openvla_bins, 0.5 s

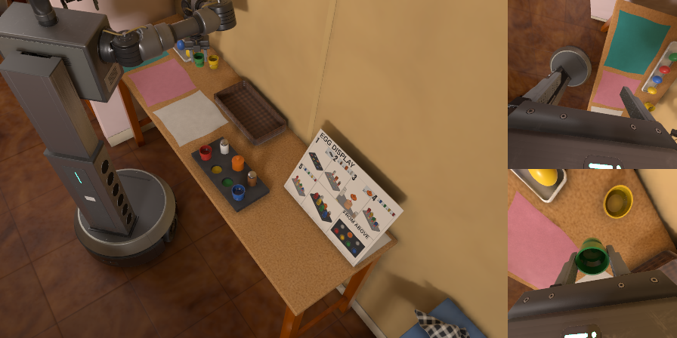R -258 -521 2054, -1 57 82, 100 -5 4, 51. L -730 -675 1862, -1 58 82, 83 -45 33, 110. Camera 1486, 1 -58 -82

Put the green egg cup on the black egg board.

172 190 79 127 119 114 112 128 128 128 128 128 128 255
